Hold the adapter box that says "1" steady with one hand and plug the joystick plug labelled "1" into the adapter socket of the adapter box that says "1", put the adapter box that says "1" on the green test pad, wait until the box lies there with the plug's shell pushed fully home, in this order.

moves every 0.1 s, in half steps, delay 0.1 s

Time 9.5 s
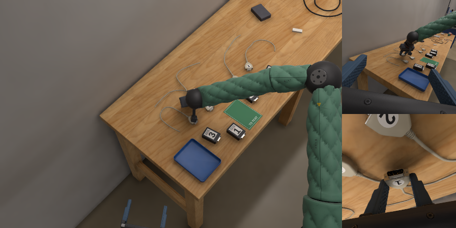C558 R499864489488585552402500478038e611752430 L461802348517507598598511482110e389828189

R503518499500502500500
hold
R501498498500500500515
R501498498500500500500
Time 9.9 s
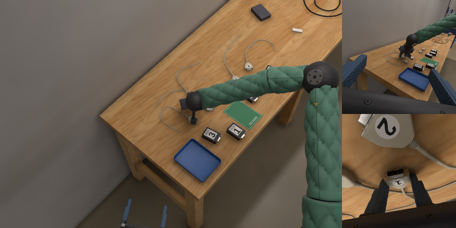C558 R499868489489585552402500479038e609753431 L461802348517507598598511482110e389828189

hold
hold
R503496499
hold
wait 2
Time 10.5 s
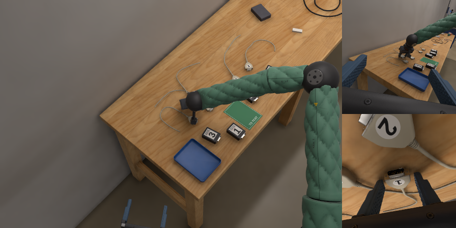C558 R499868489489585552402500479053e609753431 L461802348517507598598511482110e389828189

R501496498
R502488494
R503478491
R503464486e511510504
R504454480e527520509
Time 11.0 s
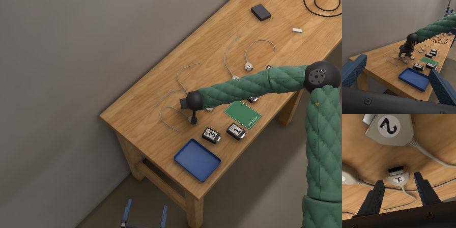C558 R500866488489585552402500479053e610752430 L461802348517507598598511482110e389828189

R507450479e524512504
R506450481e510494495
R503460484e500490494
R502472488e494494498
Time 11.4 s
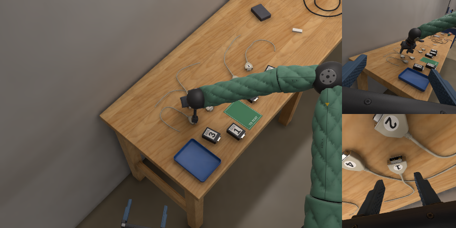C558 R501856484489585552402500479053e617753430 L461802348517507598598511482110e389829189

R503486492
hold
hold
hold
R506496494497498497500
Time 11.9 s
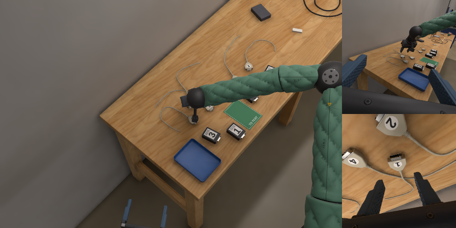C558 R501854483489585552402500479053e619752429 L461802348517507598598511482110e389828189

R514496490492496491500
R525494483485492487500
R533494477481490481505
R541494474476490477500
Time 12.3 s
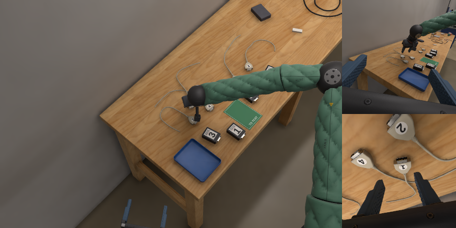C558 R504854481493589545403505475053e620751429 L461802348517507598598511482110e389828189

R544496470474488477509
R542494470473486478500
R544492470472486478500
R544492470472488478500
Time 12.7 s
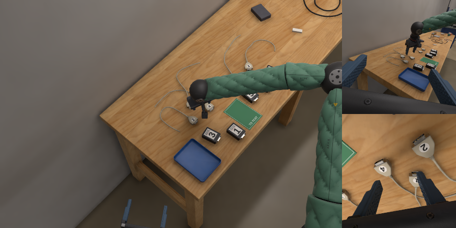C558 R513853475505596528408515464062e623752428 L461802348517507598598511482110e389828189

R544492470471486480500
R542492470470486482500
R542492470470486482500e496520511
R542492470470486482500
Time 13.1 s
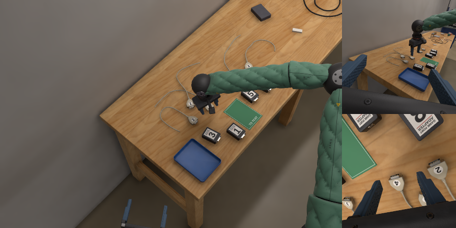C558 R522852469517598508415519451062e626753428 L461802348517507598598511482110e389828189

R542492470470488483500
R542490470469488485500
R544490470469486485500
R542490470468486487500
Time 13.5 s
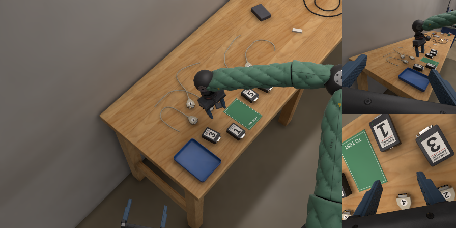C558 R530851463528595489422516439062e629756430 L461802348517507598598511482110e389828189

R540492469467488487500
R537500472468490489500
R534514474472490490500
R527530477477492492500
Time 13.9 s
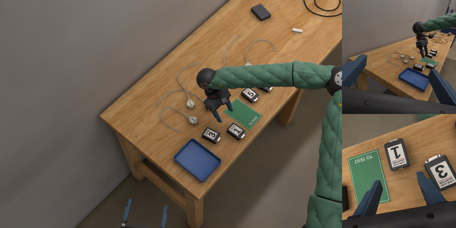C558 R538851457537588470429506430062e630760431 L461802348517507598598511482110e389828189

R522542480483494494500
R513536485489496496500
R510524491492498497500
R504510493
